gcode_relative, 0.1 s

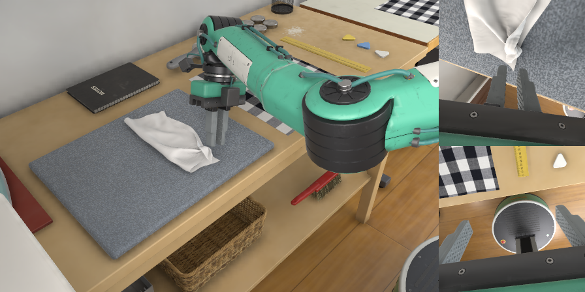R 577 7 279, 0 0 -100, 0 -100 0, 110. L 603 527 59, -22 35 -91, -8 -94 -34, 15. Camera 102 962 590, 58 -51 -64, -69 -73 -4

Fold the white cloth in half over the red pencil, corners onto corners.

T2 G91 G1 X0.0 Y2.5 Z1.5 A-3.5 B-2.0 C-0.2 S14.5
